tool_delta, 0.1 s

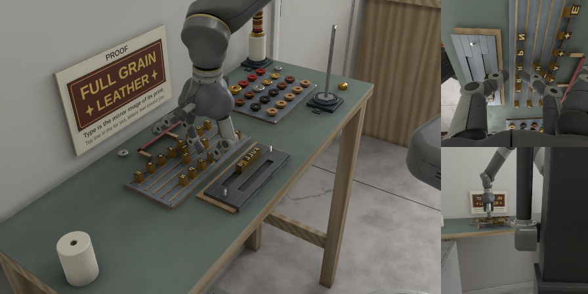R -45 562 807, -5 100 4, -80 -6 59, 21, tips 0 -23 176, 30 124 158, 0 21 178, -30 124 157. Base. Camera 631, -2 57 82, 100 3 0

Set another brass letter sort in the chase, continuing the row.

R505512500500500500500t500500499i500500500m500500500r500500499
